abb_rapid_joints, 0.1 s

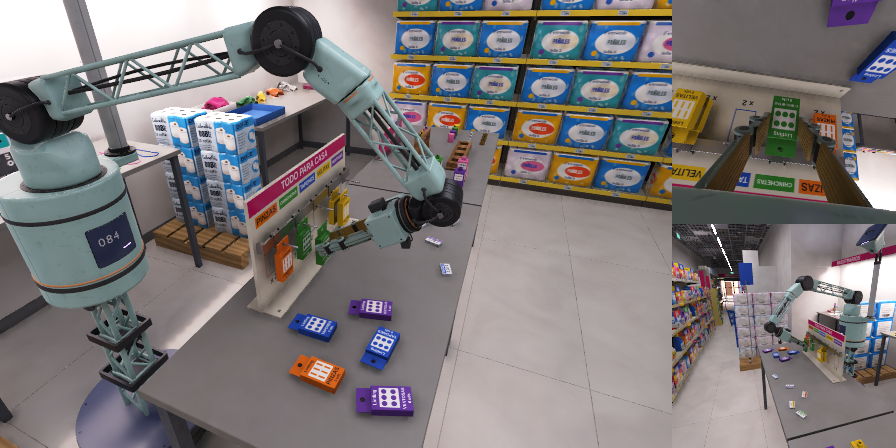R joints -14 73 67 12 97 9, 684 241 1005, -85 0 -53, 0 -100 0, 54. Torso joints 340. Base. Camera 1067 -562 1574, -36 79 -50, 91 41 -1
MoveAbsJ [-14.4,73.0,67.0,12.3,97.0,9.3], vmax, fine, tool0;
g_MoveTo 54.4;
Set_torso [339.9];
Set_base [0.0,0.0,0.0];

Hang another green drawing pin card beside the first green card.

MoveAbsJ [-14.4,72.5,68.2,12.5,96.3,9.2], vmax, fine, tool0;
g_MoveTo 52.9;
